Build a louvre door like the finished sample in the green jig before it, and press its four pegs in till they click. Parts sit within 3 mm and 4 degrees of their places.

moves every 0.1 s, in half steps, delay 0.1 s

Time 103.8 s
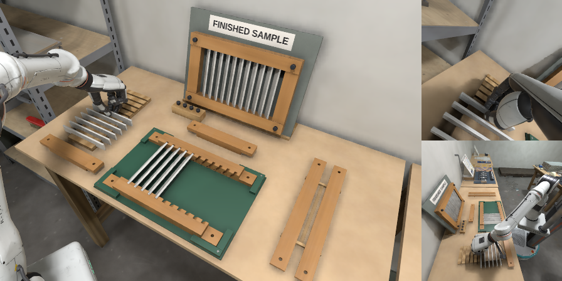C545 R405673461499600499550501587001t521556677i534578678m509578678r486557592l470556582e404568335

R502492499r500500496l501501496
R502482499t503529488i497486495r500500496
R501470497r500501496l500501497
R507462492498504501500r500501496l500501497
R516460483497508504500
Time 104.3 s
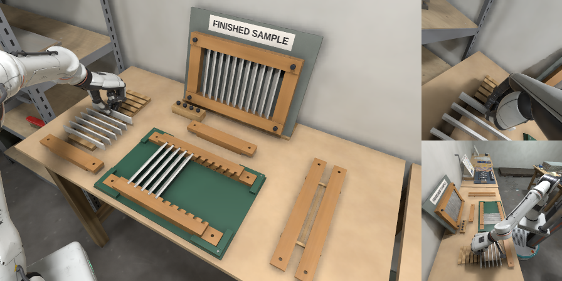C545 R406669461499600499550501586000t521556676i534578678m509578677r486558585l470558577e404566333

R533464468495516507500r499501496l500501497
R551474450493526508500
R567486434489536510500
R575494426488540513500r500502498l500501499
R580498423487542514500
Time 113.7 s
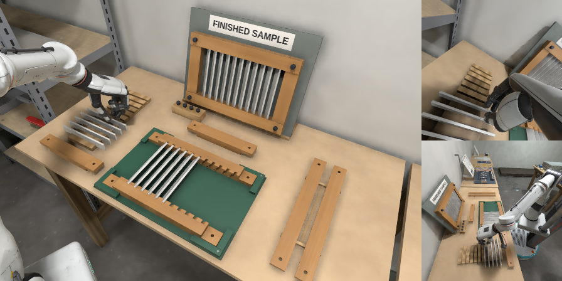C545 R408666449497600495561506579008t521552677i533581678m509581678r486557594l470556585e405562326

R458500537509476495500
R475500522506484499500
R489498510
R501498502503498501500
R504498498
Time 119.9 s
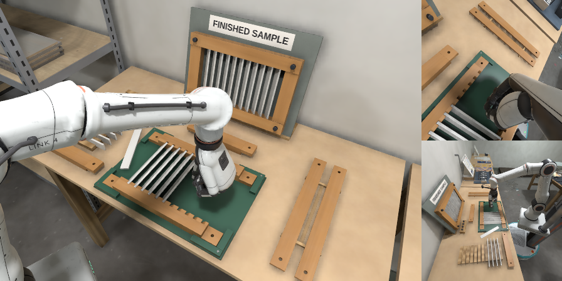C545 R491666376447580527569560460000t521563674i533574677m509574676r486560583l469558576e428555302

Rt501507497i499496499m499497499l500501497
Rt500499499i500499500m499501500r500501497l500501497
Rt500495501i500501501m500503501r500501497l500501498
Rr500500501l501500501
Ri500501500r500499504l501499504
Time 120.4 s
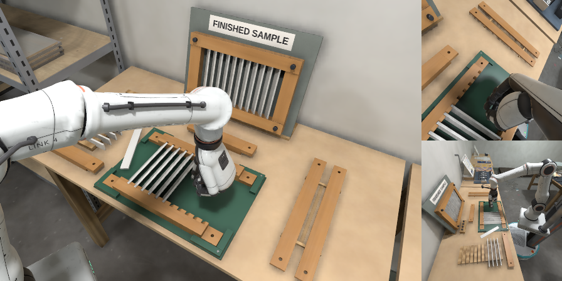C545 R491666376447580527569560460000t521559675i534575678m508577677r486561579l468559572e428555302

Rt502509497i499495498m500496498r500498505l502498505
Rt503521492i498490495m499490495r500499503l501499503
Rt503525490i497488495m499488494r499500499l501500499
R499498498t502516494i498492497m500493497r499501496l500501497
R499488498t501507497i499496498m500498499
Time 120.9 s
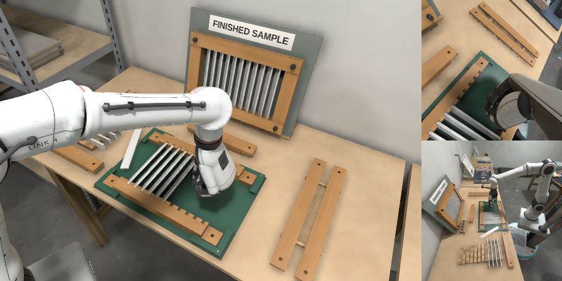C545 R491666376447580527569560460000t521564674i534574677m508574676r486560582l469558574e428555302

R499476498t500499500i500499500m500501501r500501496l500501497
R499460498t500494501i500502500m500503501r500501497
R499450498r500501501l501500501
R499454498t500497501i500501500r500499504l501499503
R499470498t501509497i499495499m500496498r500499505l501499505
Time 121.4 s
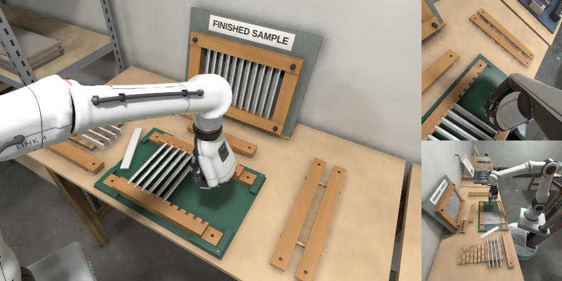C545 R491656376447580527570559459000t521558675i534576677m508577677r486560581l469559573e426554299

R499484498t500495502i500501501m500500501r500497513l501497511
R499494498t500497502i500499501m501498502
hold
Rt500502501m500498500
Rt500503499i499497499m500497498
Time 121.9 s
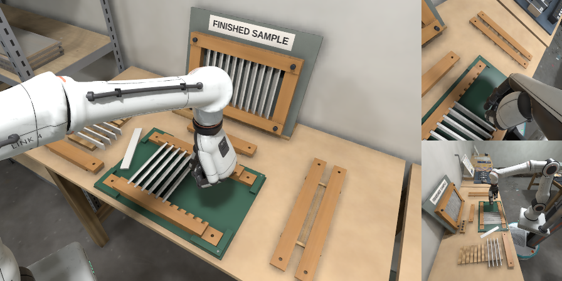C545 R491654376447580527569560460000t521557677i534574678m509574678r486557593l470555584e426554299

Rt502514495i497492497m499492496r500500497l501500498
Rt501511496i498496499m500494497
Rt500492502i500516504m499488487
Rt499463506i498545506m498481464r500500501
Rt496441503i494559502m497486445r500500502l500500501
Rt499442497i491553495m501501447r500500503l500500502
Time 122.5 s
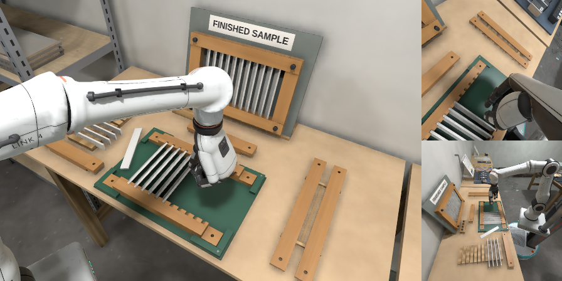C545 R491654376447580527569560460024t521535681i532605684m506555649r486557592l470555582e426554299

Rt502464495i493527495m502506472l500500502
Rt502481495i494515495m502503491
Rt501492498m501503496
Ri498505498
hold
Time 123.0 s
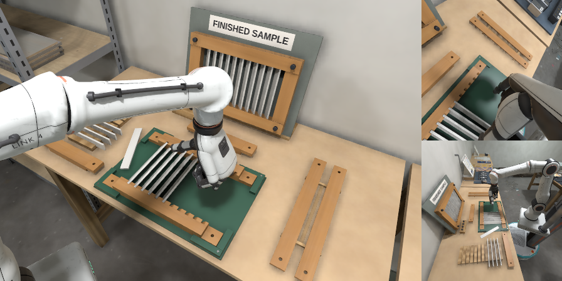C545 R491654376447580527569560460097t521485675i522645677m509561607r486557594l470555585e426554299

R497500499t500508502i500496501
R491500505498498496500t500513502i500490501
R481500512497496495500t500515501i500490500
R469502523495494491500t500510500i500492499
R461504529495492487500t500509499i500492499
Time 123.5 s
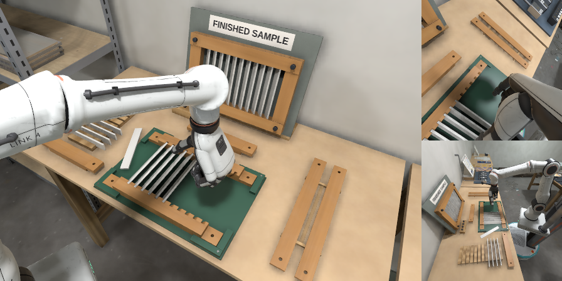C545 R488655378448582525572557460077t522500677i522633679m509562606r486557594l470555585e424554299

R452504533495490485500t500510500i500489500
R447504536495488485500t500510500i500489500
R448506538493488486500t500511500i500488500
R448506540492488484500t500509500i500489494
R448508538494490483500t500508497i500488487
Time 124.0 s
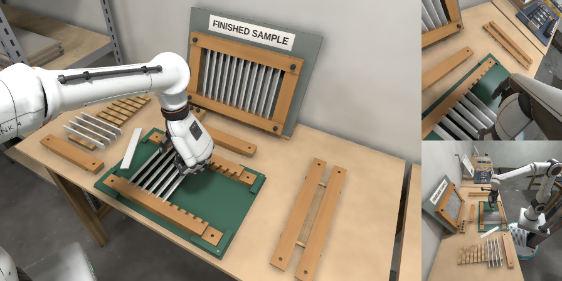C545 R476657387459590514583543465052t522515677i522615678m509562606r486557594l470555585e419554301

R447508536495490485500t500508491i502488480
R445508537495488487500t501510483i502490485
R448506538495488485500t500506487i501497492
R448506538495488485500t500504490i500497498
R447508536496488484500t501505493i500497500
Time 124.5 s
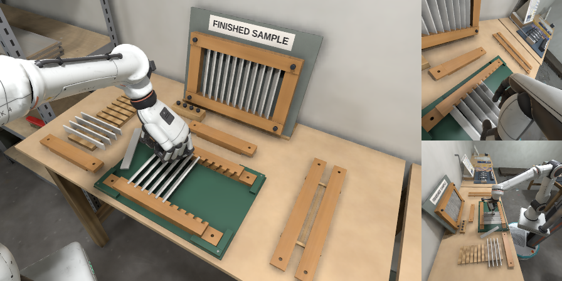C545 R462659397473596504592527472030t522529661i524599656m509562606r486557594l470555585e416555306

R447508536497488486500
R448506535497488486500
R447508536499488485500t500503499
R446508534499490485500t500502500
R448508535497490486500t500502500
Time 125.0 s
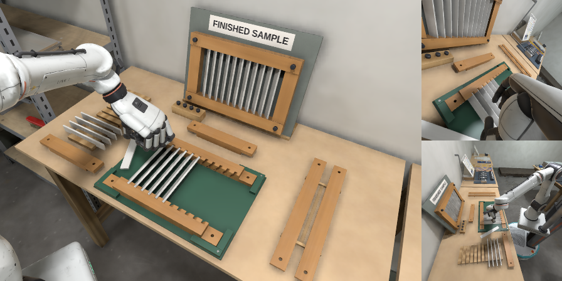C545 R448662407488599499598512482023t523535654i524596656m509562606r486557594l470555585e412557313

R447508536496488484500t500502500
R447510536498488483500
R449510533499488485500
R457512526498490487500
R468514521500492491500
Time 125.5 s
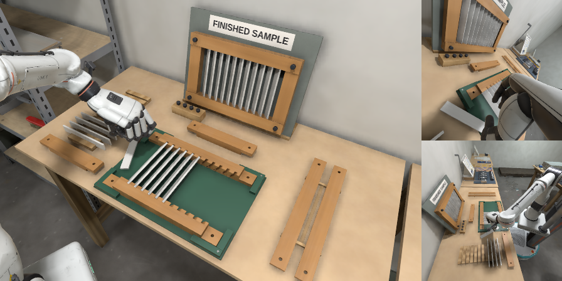C545 R435665417504600495600495492021t523537654i524596656m509562606r486557594l470555585e406561323

R481520512500496496500
R490524507
R496526502
R499524498
R501522497
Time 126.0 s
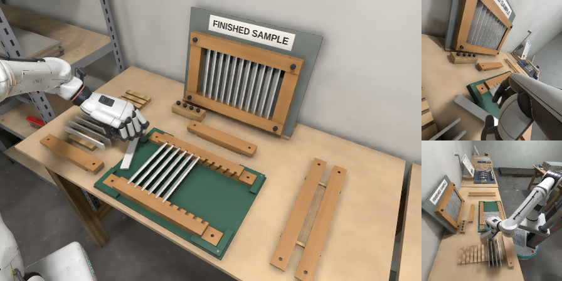C545 R431671420508600495600492495021t523537654i524596656m509562606r486557594l470555585e404563327

R501518497
R501514497
hold
R502500499
R501500497
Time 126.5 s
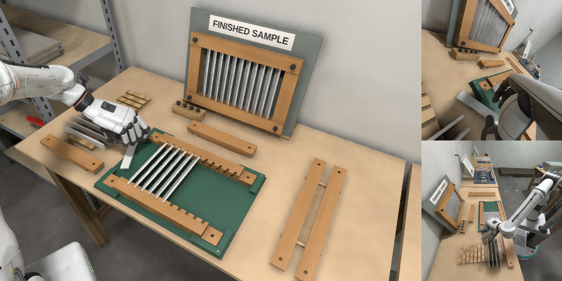C545 R431675420508600495600492495021t523537654i524596656m509562606r486557594l470555585e404564329

hold
hold
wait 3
R500502500499500498500
R499508498
R499516498
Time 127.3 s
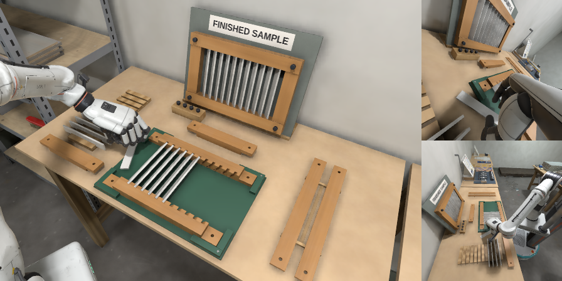C545 R431676420508600495599491495021t523537654i524596656m509562606r486557594l470555585e404564329

R501520497500498500500
R501518497
R501514497
R501512497
R501510497
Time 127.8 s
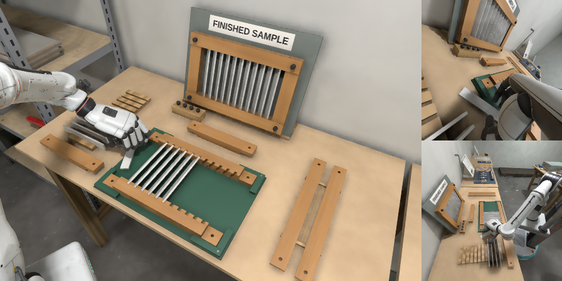C545 R431681420508599495600491495021t523537654i524596656m509562606r486557594l470555585e403565331

R501508497
R501506497
hold
hold
hold
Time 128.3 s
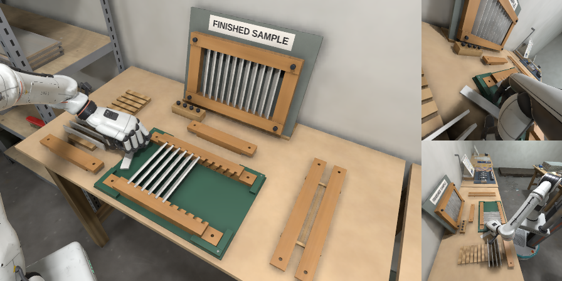C545 R432683420508599495600491495021t523537654i524596656m509562606r486557594l470555585e403566332

R502500499
hold
hold
R499500498
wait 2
R501500497t500502500i500498500
Rt501504500i501495500
Rt501504500
Rt501503500i501496500
Rt500502500i500496501
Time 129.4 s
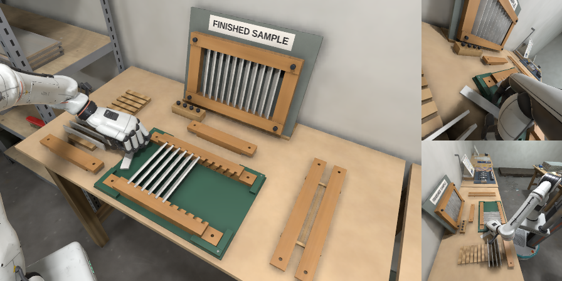C545 R432683420509599495600491495015t524541655i525592656m509562606r486557594l470555585e403566332

Rt500502500i500496501
Rt500502500i500496501
Rt500503500i500495500
Rt500503500i500495500
Rt500500499i500499499m500500499r500500499
Rt500502498i500497498m500500496r500500496l500501497
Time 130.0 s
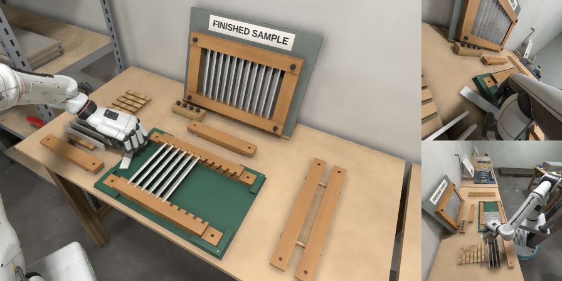C545 R432683420509599495600491495010t524543655i525588657m509562605r486557594l470555585e403566332

Rm500499495l501500496
Rt500504499m500500495r500500496l501501496
R499498498m500500495r500500496l501501496
R499494498m500500496r500500496
R501490497m500500496r500501496l500501497
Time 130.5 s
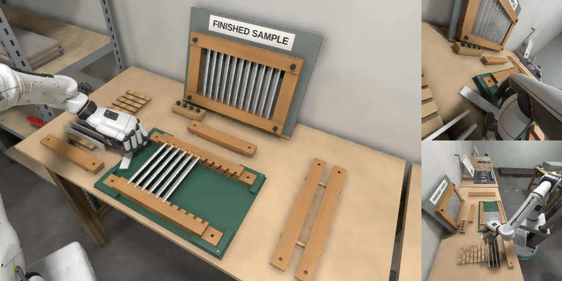C545 R431683420508599494600491495009t524544654i525587656m509562597r486557587l470557578e403566332

R502484499i501496499m500500496r500501496l500501497
R502478499
R499476498m500501497r499501497l500501498
R501474497
R499474498r499502498
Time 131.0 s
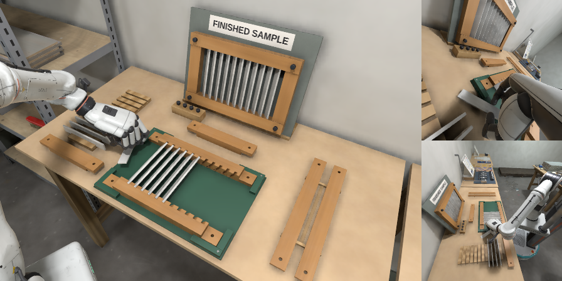C545 R431677419508600495600491495010t524544654i525587656m509563592r486558582l469559575e404564329

R500478500
R500486500
R501492497
hold
R501498497
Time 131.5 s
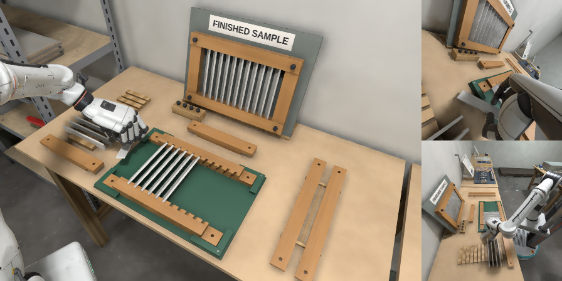C545 R431674420508599495600491495010t524544654i525587656m509563592r485560581l469559574e404563328

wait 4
R501490497
R503482496
R511474490500504500500
R524470481500508500500
R544474467501512502500
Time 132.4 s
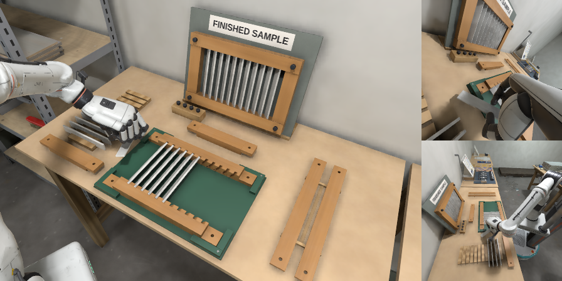C545 R433670418508599494599491493010t524544654i525587656m509563592r485560581l469559574e405562326

R560482451502516504500
R575490440504520503500
R580494437504522503500
R584498435502524504500
R583498433502524504500
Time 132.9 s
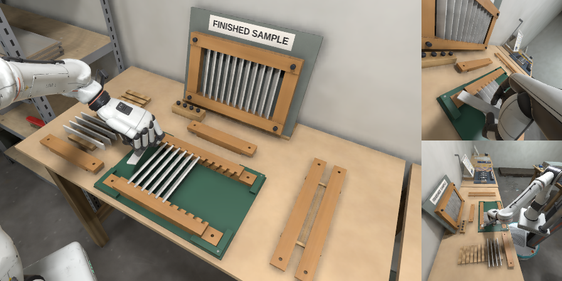C545 R451667405504600496597495477010t524544654i525587656m509563592r485560581l469559574e411557316

R586500431503524501500
R583498433503524501500
R581498434503524501500
R578500438503522501500t501504499i500497499
R563504448501518502500
